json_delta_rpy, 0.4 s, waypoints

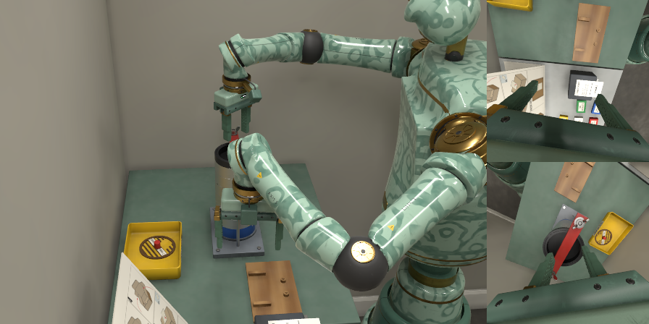R 531 -76 341, 0 0 -100, 62 78 0, 53. L 463 272 269, 0 0 -100, -100 -7 0, 110. Base. Camera 372 1229 1043, 9 -85 -52, -99 -11 1

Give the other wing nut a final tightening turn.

{"right": {"position": {"x": -12.4, "y": 56.1, "z": -17.3}, "rotation": {"roll": 0.2, "pitch": -0.1, "yaw": 16.5}}, "left": {"position": {"x": 0.0, "y": -0.1, "z": 0.0}}, "base": {"forward": 0.1, "left": 0.0, "turn_left": 0.0}}
